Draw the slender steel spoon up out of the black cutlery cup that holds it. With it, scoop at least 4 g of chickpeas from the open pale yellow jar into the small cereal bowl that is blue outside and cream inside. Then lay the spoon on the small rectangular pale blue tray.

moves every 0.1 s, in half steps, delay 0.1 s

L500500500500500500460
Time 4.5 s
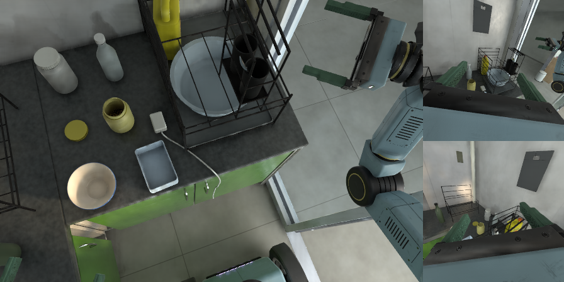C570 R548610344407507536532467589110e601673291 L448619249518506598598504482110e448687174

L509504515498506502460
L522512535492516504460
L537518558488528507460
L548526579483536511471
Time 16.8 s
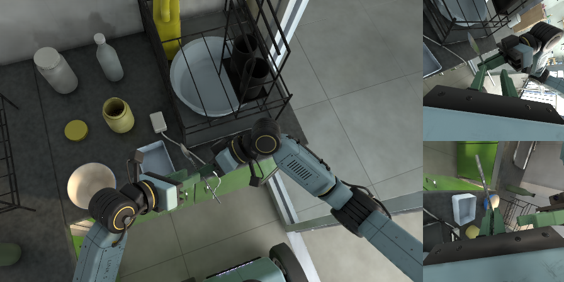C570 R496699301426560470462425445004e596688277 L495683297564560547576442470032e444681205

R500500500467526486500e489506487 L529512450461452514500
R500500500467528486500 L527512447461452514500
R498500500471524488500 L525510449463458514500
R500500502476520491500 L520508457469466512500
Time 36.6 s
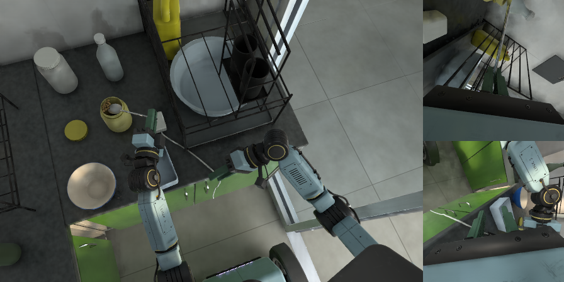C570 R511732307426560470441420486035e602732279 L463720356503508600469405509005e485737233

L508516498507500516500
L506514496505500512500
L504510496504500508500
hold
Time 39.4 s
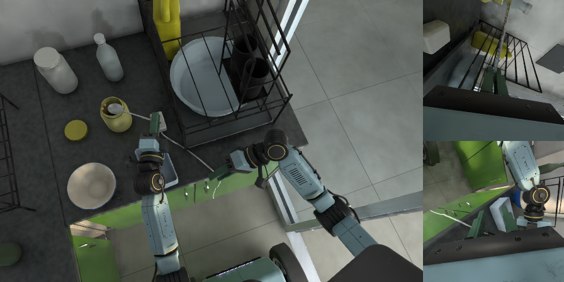C570 R511732307426560470441420486035e602732279 L465724355503504600482402504005e484738230

L486456507488500469500
L479450509484500461500
L475450511482500457500
L469458512482500457500
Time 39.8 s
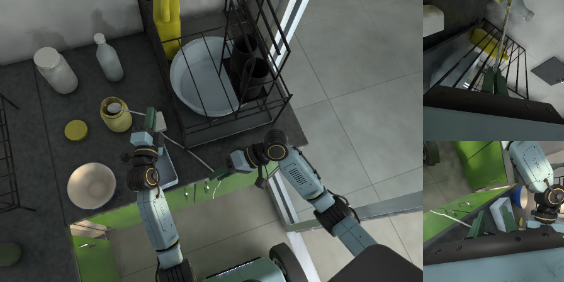C570 R511732307426560470441420486035e602732279 L462715356505511599462408512005e487734236

L465462514482500459500
L463466514482500459500
L459472516482500457500
L455480520482500457500
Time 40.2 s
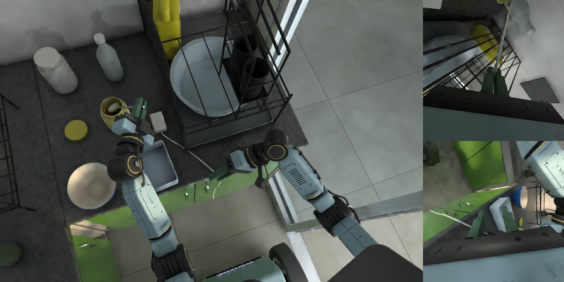C570 R511732307426560470441420486035e602732279 L455707359510521597435427523005e483725245

L453486519482500459500
L455490520482498461500
L459508516486498465500
L467526512489500473500
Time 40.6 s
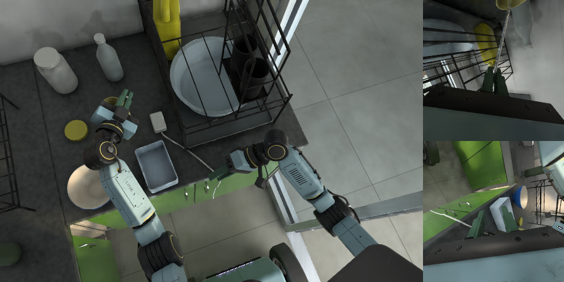C570 R511732307426560470441420486035e602732279 L446703363518529594416455530005e475711252

L473546509493500482500
L482552507495500490500
L488554505
L492546504
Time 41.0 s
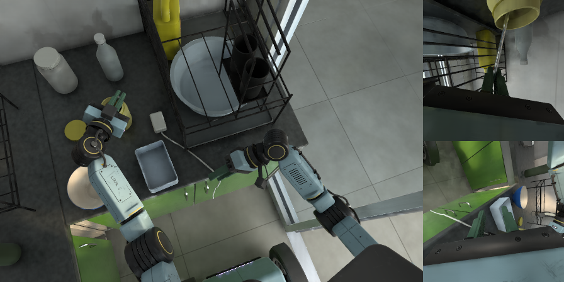C570 R511732307426560470441420486035e602732279 L440712365523532592410470533005e469703253

L496540502502498504500
L500532500503500510500
L504524498509500521500
L506514496512500529500
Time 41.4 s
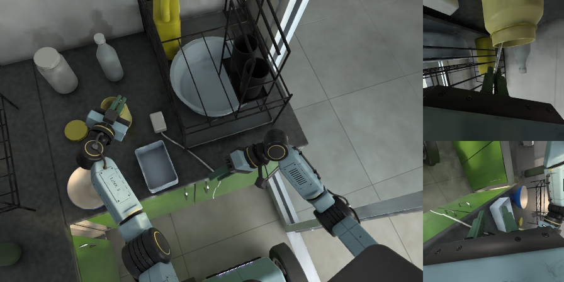C570 R511732307426560470441420486035e602732279 L439720366522532592411467532005e468704253

L514500493514500533500
L521486491514500535500
L529480488514500535500
L533478488514500535500
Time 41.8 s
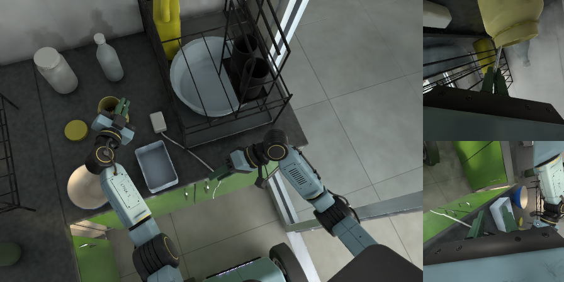C570 R511732307426560470441420486035e602732279 L442721365515527595421445528005e474714249

L535484486514500533500
L533490488514500533500
L531498488514502531500e531534482
L529500488512502529500e527530481
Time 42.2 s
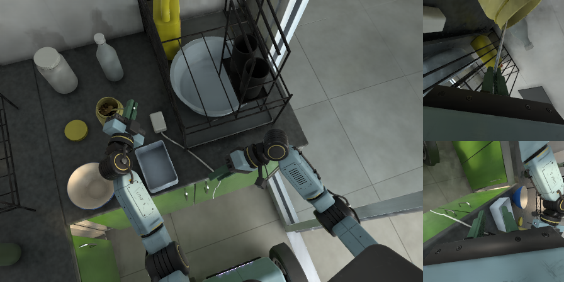C570 R511732307426560470441420486035e602732279 L449718362509521597438424521005e481724245

L529496488509500523500
L527492489507500516500
L521498491505500514500
L514506495505500514500
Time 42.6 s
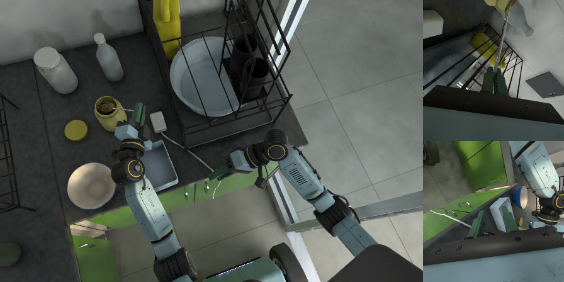C570 R511732307426560470441420486035e602732279 L455717359506515599452413516005e486729241

hold
L500502500502500502500
hold
L500500500
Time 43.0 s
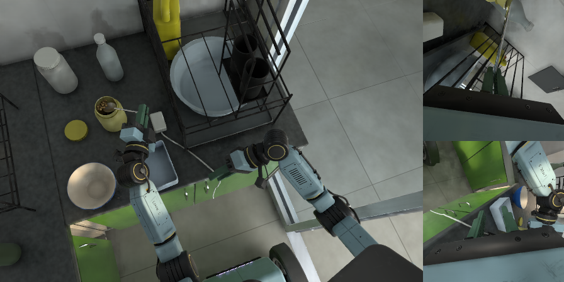C570 R511732307426560470441420486035e602732279 L456718358505513599458410513005e487731240

hold
hold
hold
hold
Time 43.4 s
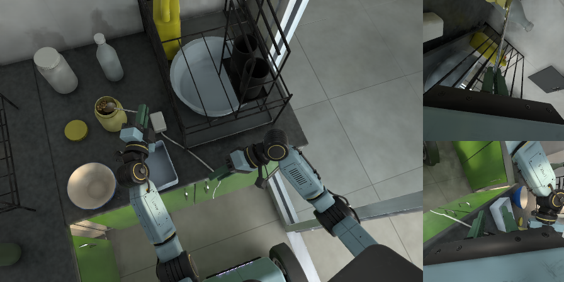C570 R511732307426560470441420486035e602732279 L456718358505512599458410513005e487731240

hold
hold
L492486502496500492500
L484472501491500479500
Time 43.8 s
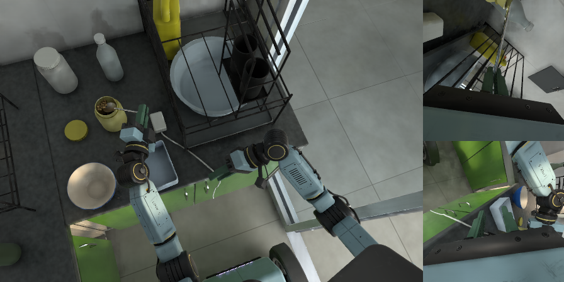C570 R511732307426560470441420486035e602732279 L456718358505512599458410513005e487731240

L476458503488500469500
L472454506484500461500
L463460512482500457500
L459470514482500457500
